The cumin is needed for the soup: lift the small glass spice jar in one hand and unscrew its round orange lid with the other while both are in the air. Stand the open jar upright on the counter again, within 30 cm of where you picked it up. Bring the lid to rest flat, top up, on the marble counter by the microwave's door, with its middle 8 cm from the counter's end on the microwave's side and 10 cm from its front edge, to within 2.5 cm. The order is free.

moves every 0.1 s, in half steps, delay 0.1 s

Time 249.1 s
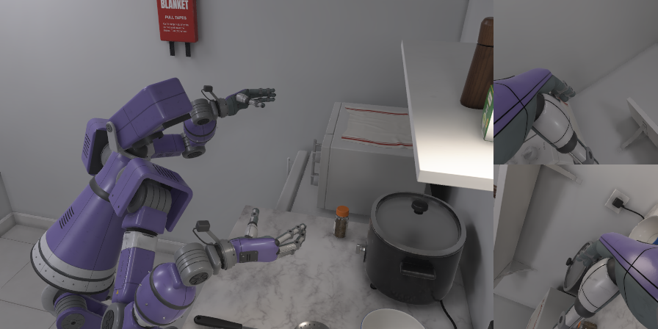C529 R515651451549491587587509451096t515488623i521606624m504606625r487607622e423712432 L517624585594494465466505406096t515512623i521394624m504394625r487393622e448684626

hold
R500496500 L500496500e504508489
R500486500e503490500 L499486498e511520464
R499474498e504480499 L499472498e517520446
R499464498e504470499 L499460498e514508440
R499452498502500499500e506460498 L497448500502500499500e512494437
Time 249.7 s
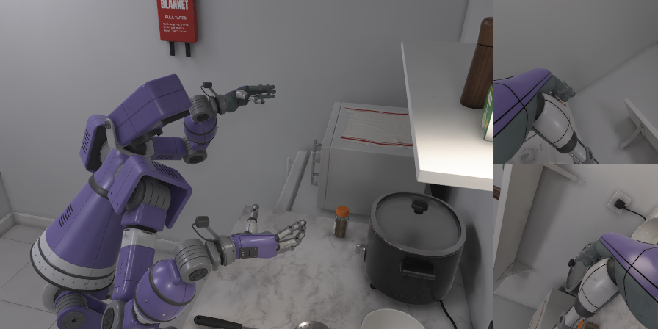C529 R515647451549491587587509451096t515488623i521606624m504606625r487607622e423710432 L517620585594494465465505406096t515512623i521394624m504394625r487393622e450687619

R498440501e508452493 L496438498e512480437
R500448500e506456495 L499448498e505476448
R499450498e506458498 L499450498e502472456
R499454498499500498500e504460499 L500452500499498498500e496470461
R497452500e502458499 L499450498500500497500e494466463
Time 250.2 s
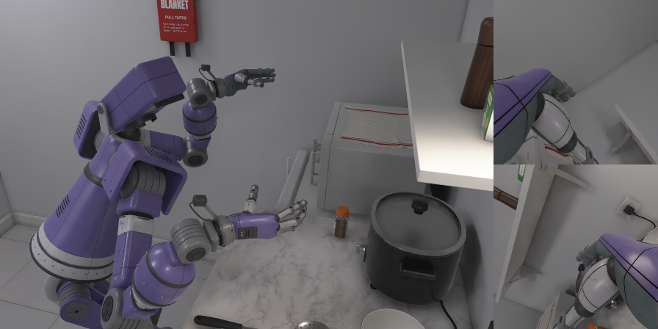C529 R514633450549490586587509451096t515488623i521606624m504606625r487607622e425698431 L516606584593493465465506406096t515512623i521394624m504394625r487393622e452682605

R499454498e502458499 L499452498e491466465
R500454500e502458499 L497454500e491464465
R500456500502500499500e503460500 L497454500e488464465
R497456500e501460502 L499454498e486462465
R499458498e500460500 L499456498e483462465
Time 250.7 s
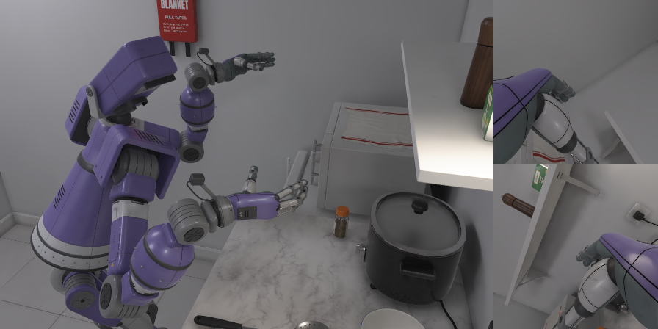C529 R514620450549489587587508452096t515488623i521606624m504606625r487607622e426685431 L515592584593492465465506406096t515512623i521394624m504394625r487393622e449670594

R499456498e502458499 L499456498e480462462
R500458500e503460497 L500460500e477462459
R501460502e503460497 L501462502e476464454
R504466502498500501500e503464497 L505470503e472466450
R504478502498500504500e501470502 L508484503498498501500e465472451
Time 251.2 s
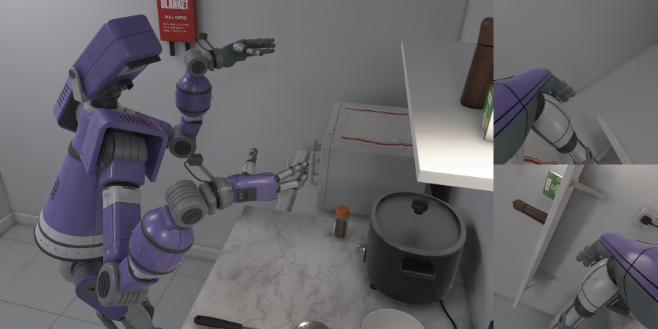C529 R514610450549489587587508452096t515488623i521606624m504606625r487607622e427677430 L515582584593492465465506406096t515512623i521394624m504394625r487393622e445662586

R505492503e501482502 L510502505498498504500e474486454
R505502503498502504500e501494502 L507510505e488498465
hold
hold
hold
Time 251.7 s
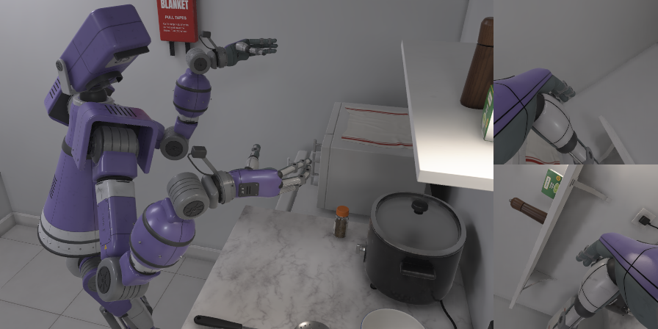C529 R515609451550492586587510451096t515488623i521606624m504606625r487607622e427673431 L517583585594494466466505406096t515512623i521394624m504394625r487393622e440659576

hold
L499496498
Ri501500500r500492501
Ri502500500m501500500r500462496
Ri502500500m502500500r502437471
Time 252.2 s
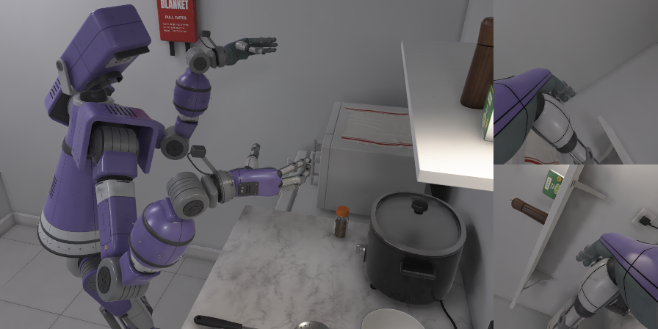C529 R515609451550492586587510451096t515488623i522605624m504606625r487601622e427673431 L517582585594494466466505406096t515512623i521394624m504394625r487393622e440659576

Rm502500500r502446450
Rr503472454
Rr501495472
Rr500501490
Rr500501495
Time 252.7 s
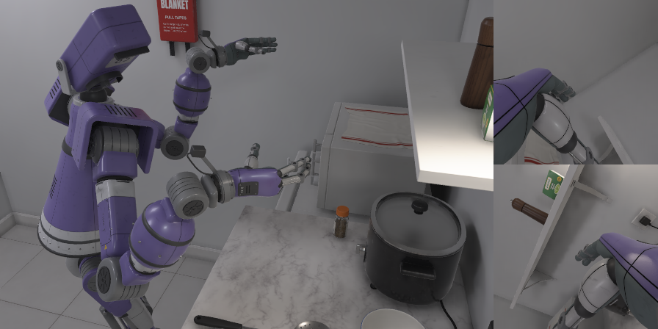C529 R515608451550492586587509451096t515488623i523606624m506606625r490540568e427673431 L517582585594494466466505406096t515512623i521394624m504394625r487393622e440659576

R505508509t500505501i501491501m500494500 L499504498504504502500t500495501i500505501m500506500r500506500e499502517
R516526521497502500500t500511501i501486501m500489500 L495512497514508507500t500489501i500511501m500511500r500511500e492506546
R526546539494504502500t500508501i500493500m500488500 L490524498523512512500t500489501i500512501m500512500r500512500e484506580
R536562554491506502500t500506500i500496500m500495500 L485530495534516515500t500488500i500512500m500512500r500512500e475500606
R541570562490508504500t500505500i500498500m500495500 L484536490540520518500t500488500i500511500m500512500r500512500e469492617
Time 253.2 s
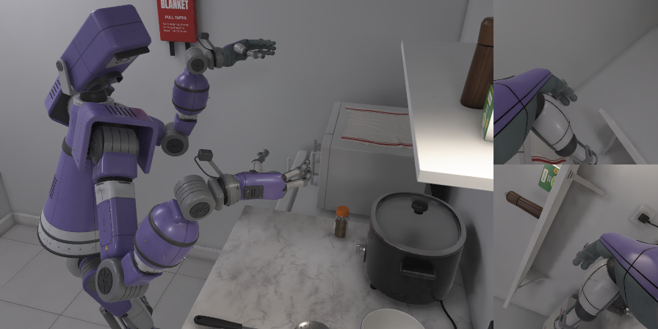C529 R520617458552495585585508449082t515497624i524594625m506595625r490540566e426676434 L515587584591506458458516411077t515499624i521408626m504407625r488407622e437660590

R543574566490508504500t500512501i500493501m500496500r500500499 L481534487543522519500t500495500i500499500m500503500r500506500e465478618
R542576564490508504500t500502500i500499500m500498500r500500501 L481536487543522519500t500484500i500508500m500505500r500506500e461468613
R542576564491508502500r500500501 L481536487543522519500t500498500i500502500m500502500r500502500e460460603
R541576562491508502500t500497500 L484538487543522519500t500498500m500505500r500503500e467462578
R542576561490506504500t500499500 L484536487543522519500t500496500i500503500m500502500r500502500
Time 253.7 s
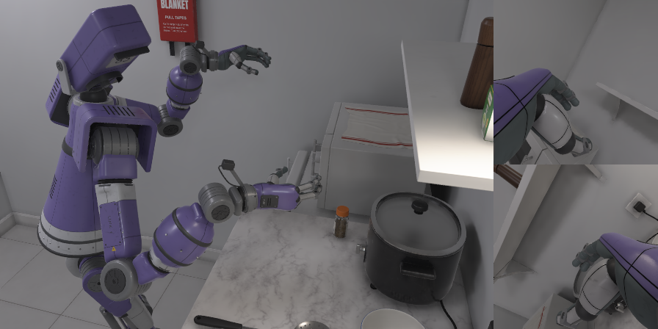C529 R530635473557503582582506443075t515502624i524592625m506592625r490540566e426682441 L511597580580535451441536428057t515487625i521416626m504415625r488415622e429654613

R541580560490506504500 L484536485543522519500t502474495i500514498m500507499
R540582558491506502500 L483534483543522519500t500501500i500501500m500501500
R538584557493506504500 L484536485541520520500i500497500
R538586557493506504500 L484536485541520520500
R537586552493506504500 L484536485543520519500
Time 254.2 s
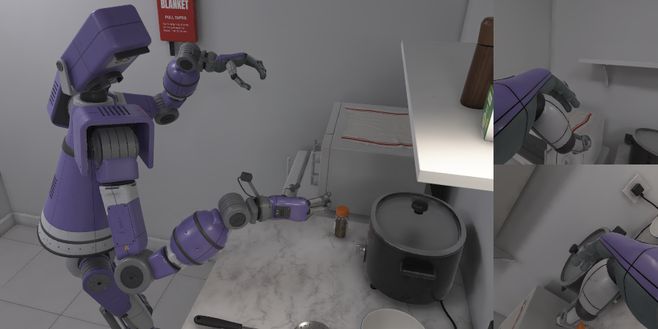C529 R541657488561511578578503438075t515502625i524592625m506592625r490540567e428690456 L506608577563565457422546457052t515485625i521419625m504418625r488417622e425647624

R535586549494506502500 L484538482543520519500
R533588548494506502500 L484536482541520520500
R532592549494504502500e504510544 L484538482541520520500
R532594549494504502500e508504533 L484538482541522520500
R529592543496504501500 L484538482540522518500
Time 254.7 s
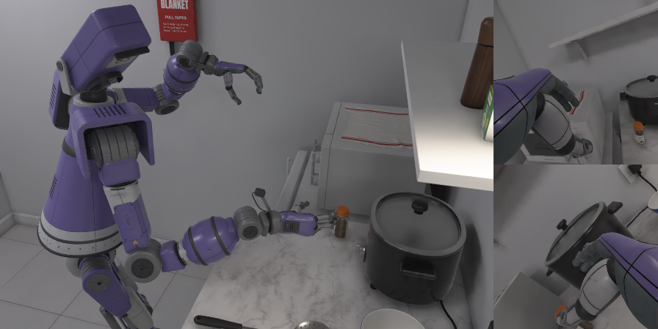C529 R550680501564516575576501435075t515502625i524592625m506592625r490540567e429695471 L501618573543587476410542490056t515488625i521418625m504418625r488417622e425639627

R527584537496504501500 L486534483537518515500
R521570530 L490530488530514514500
R514544519 L492518491519510510500
R505520509
R501504502
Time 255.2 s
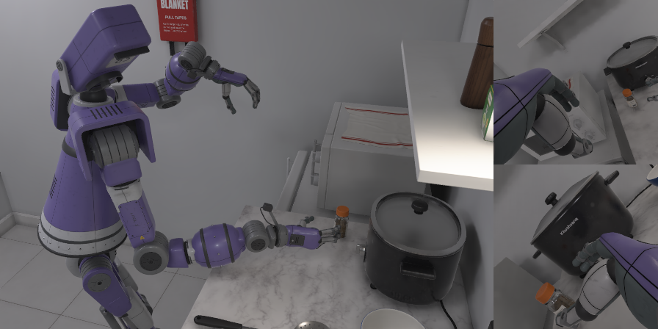C529 R556698509566518573574500433075t515502625i524592625m506592625r490540567e432696480 L497626570530595496406531512056t515488625i521418625m504418625r488417622e427633626

L500500500500500500500
hold
hold
hold
R500498497
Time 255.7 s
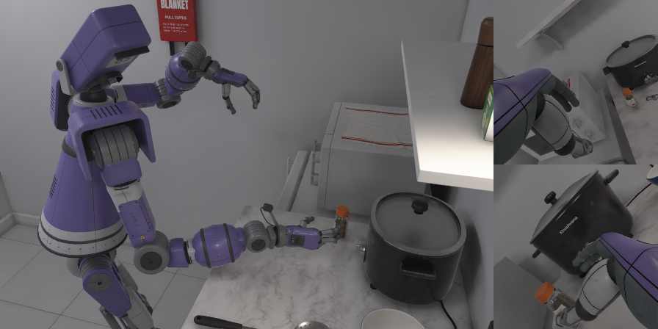C529 R556698509566518573574500433075t515502625i524592625m506592625r490540567e432696480 L497626570530595496406530512056t515488625i521418625m504418625r488417622e427633626

hold
hold
hold
R513512512i500499500m500499500r500500499
R528524526t500508501i500496501m500496500r500500498
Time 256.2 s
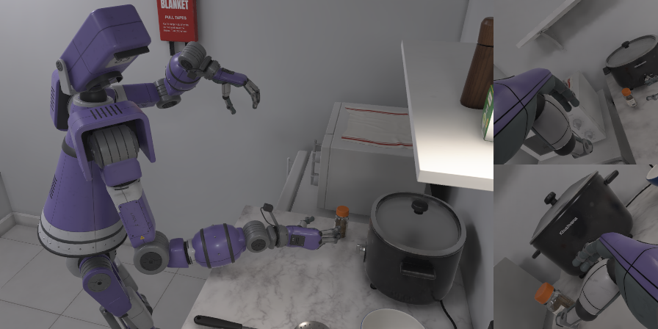C529 R556698509566518573574500433075t515502625i524592625m506592625r490540567e432696480 L497626570530595496406531512056t515488625i521418625m504418625r488417622e427633626

R545534543t500501500i500498500m500498500r500500499
R554536551t500504500i500498500m500498500
R556530555t500511500i499494500m500494500r500500498
R549520550t500501500i500497500m500495500r500500501
R534510536t500501500i500496500m500495500
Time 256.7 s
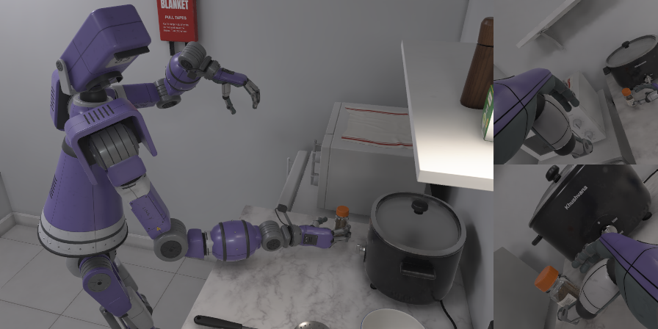C529 R568706521566518573574500433061t515511625i523586626m506587625r490540564e444693489 L497626570530595496406531512056t515488625i521418625m504418625r488417622e427633626

R524504527t500500499i500499500
R512502514t501514499i500494500m500494499r500500498
Rt500501500i500498500m500499500r500501500
Rt500507499i500495499m500496499r500500499
Rt499500500i500498500m500498501r500500501
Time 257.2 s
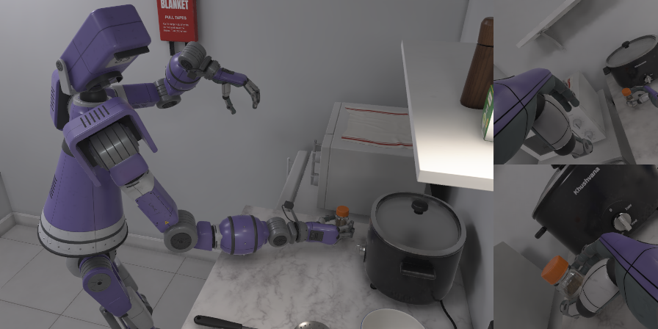C529 R573707525566518573574500433051t515515625i523581626m506581625r490541565e450689495 L497626570530595496406531512056t515488625i521418625m504418625r488417622e427633626

Rt500504500i500495500m500495500
Rt500503500i500495500m500496500r500500501
Rt500504500i500495500m500495500
Rt500504500i500495500m500495500
Rt500504500i500495500m501500500
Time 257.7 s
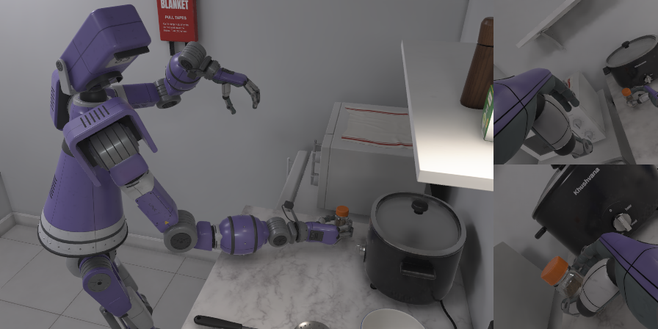C529 R573707525566518573574500433040t515520625i524575626m506575625r490540566e450690495 L497626570530595496406531512056t515488625i521418625m504418625r488417622e427633626

Rt500505499i500498499m500498499
Rt501516496i499493498m500493497r500500497
Rt502526492i499488497m499487496
Rt502527492i499486497m500487496r500500497
Rt502527492i499485497m500486496r500500497
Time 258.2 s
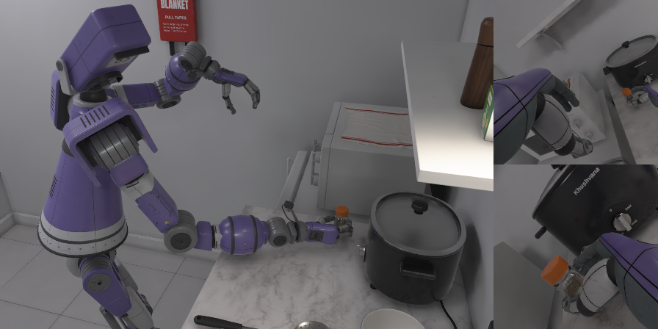C529 R573707525566519573574500433036t515523624i524574625m506574624r490540563e450690495 L497626570530595496406531512056t515488625i521418625m504418625r488417622e427633626

hold
Rr500500497
Ri498486497r500501497
hold
R498496501r500501497
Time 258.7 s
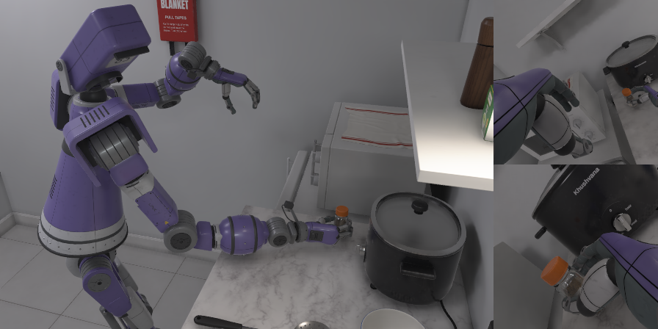C529 R573707525566518573574500433036t515522624i524573625m507574624r490541559e450690495 L497626570530595496406531512056t515488625i521418625m504418625r488417622e427633626

R493482504500496500500 L500502497501506502500
R484462509500490500500 L502504496503512503500
R471442512500484500500t504528491r500501499 L502508496504516505500
R459430520500476500500 L502510496504520505500
R452426523500468500500 L505512496505524506500
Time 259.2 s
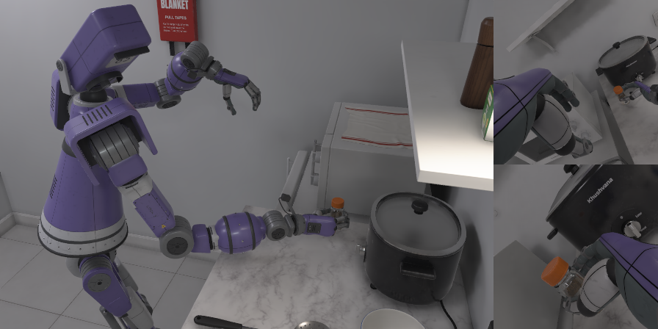C529 R568698527560519578579500439036t514522624i523573625m507574624r490542556e448691490 L498627569527596495406528521056t515488625i521418625m504418625r488417622e427633626

R447424527502464499500e511486390 L505512496504524507500
R445428529502462499500e521474387 L505512493504524507500
R445432529500460500500e529460393 L503512495505524506500
R445434529500460500500e536448398 L503512495505524506500
R448438529500462500500e541438407 L503510495504522507500
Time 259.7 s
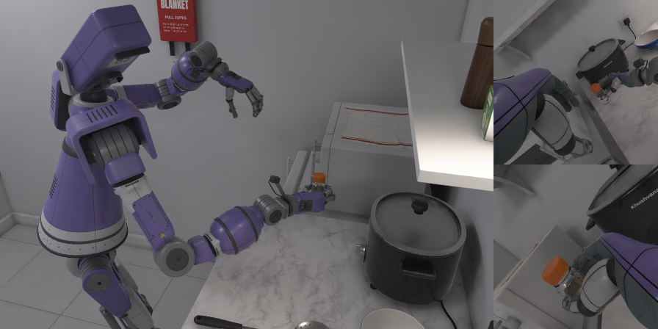C529 R553680535532519593595500467036t515523624i523573625m507574625r490543556e450687466 L498630568520598494412521542056t515488625i521418625m504418625r488417622e428634626

R447444530500460500500e545428411 L505514493504524507500
R447448530502460499500 L505510493505524506500
R444454530502460499500t505527491 L503510495505524506500
R442462531501460502500 L503512495504522507500
R442468531501462502500 L503512495504522507500
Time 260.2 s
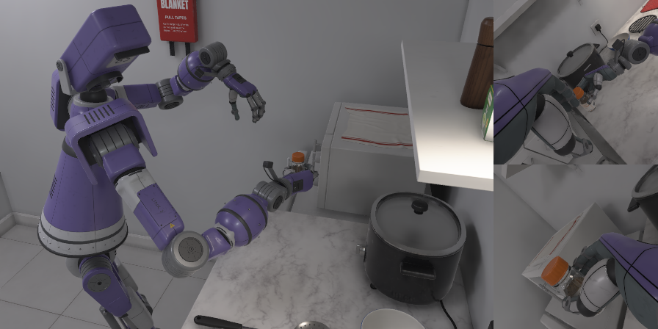C529 R536666545495518598600501505036t516523624i523573625m507574625r490543556e463664442 L499634566512599495423513562056t515488625i521418625m504418625r488417622e430633623

R444472530500464500500 L503512495505524506500
R441478533500464500500 L503512495505524506500
R439482537502462499500 L503512495504524507500
R436486539502462499500 L503512495504524507500
R436492539502464499500 L503512495505522506500
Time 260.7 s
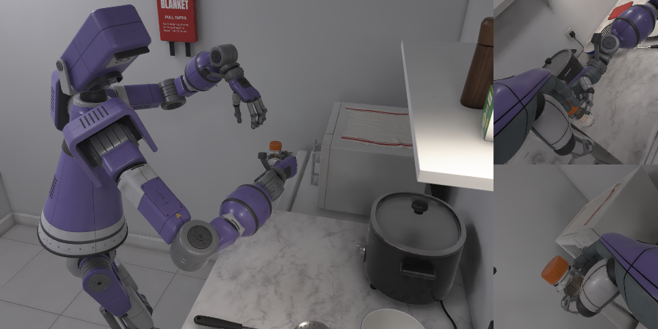C529 R519662554463518591593501537036t516522624i523573625m507574625r490543556e467662444 L500637565505600497438506578056t515488625i521418625m504418625r488417622e434632620

R433496539500462500500 L503512492505522506500
R435498538500464500500 L503510492504522505500
R445498534500468500500t502527492i499486497m499487497 L503510495504520505500
R458500525500476500500 L503508497504516505500
R478500514500486500500
